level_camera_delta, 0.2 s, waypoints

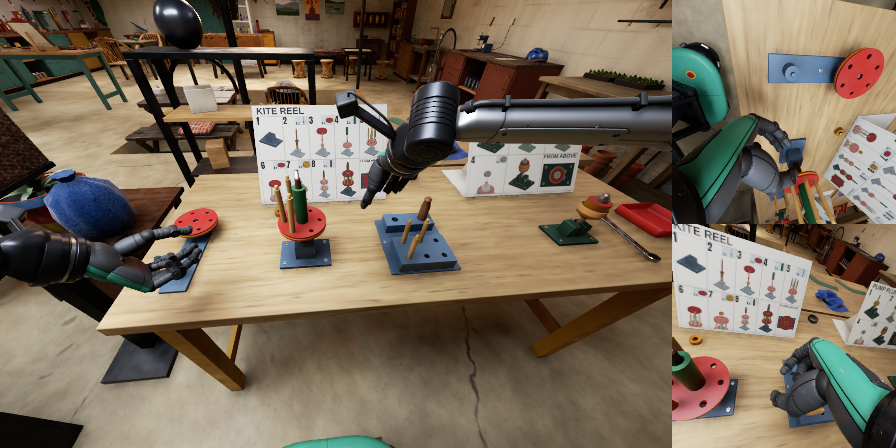R 69 268 373, -30 95 8, 33 3 94, 15, tips 15 26 125, 15 68 125, 7 43 74, -10 40 66, -22 39 59. L -272 314 286, 67 13 73, 9 -99 10, 32, tips 15 -24 124, 24 -70 126, 6 -71 125, -10 -40 66, -22 -39 59. Base. Head -5 32. Camera 1247, 1 68 73, 100 -2 0

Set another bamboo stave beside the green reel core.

R536509506500480501499t500500500i500500500m500500500r500500500l500500500 L500500500500501500499t500500500i500500500m500501500r500501499l500500500 B500500500 E501499
